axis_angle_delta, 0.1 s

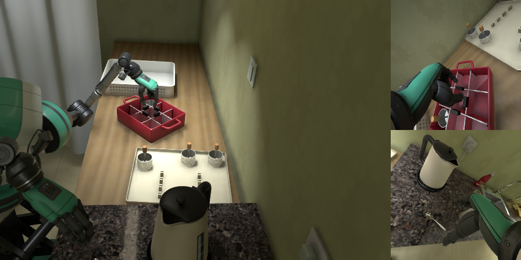R 500 -238 310, 0 0 -100, 100 0 0, 96, tips 15 -12 123, 21 106 124, 4 106 125, -13 107 122, -28 104 102. L 351 602 147, 3 4 -100, -99 -15 -3, 18, tips 15 -23 125, 15 -70 125, 6 -43 74, -10 -40 66, -21 -39 60. Base. Camera 880 -678 960, -19 80 -56, 96 28 8

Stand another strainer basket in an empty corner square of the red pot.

right position: 0.0 0.0 0.0
left position: 1.9 -5.5 -0.2; rotation: -0.10 0.05 -0.99 10.1; gripper: 1.8; thumb: 0.0 0.0 0.0; index: -0.1 0.1 0.0; middle: 0.0 0.0 0.0; ring: 0.0 0.0 0.0; little: 0.0 0.0 0.0
base: 0.0 0.0 0.0
